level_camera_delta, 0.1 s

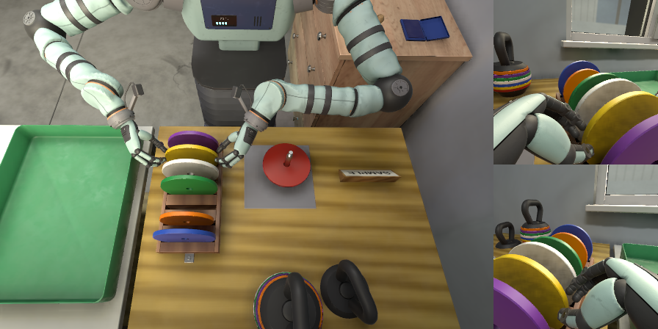R -210 620 315, 70 71 -8, -6 -6 -100, 17, tips 13 25 104, 20 54 105, 5 55 105. L -58 622 316, -74 67 -9, -7 6 100, 17, tips 12 -24 104, 20 -54 105, 5 -54 105. Base. Camera 715, 2 91 42, 100 -2 0

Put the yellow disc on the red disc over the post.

R512512499500500500501t500500500i500500500m500500500 L487511498500500500499t500499499i500500500m500500500 B500500500
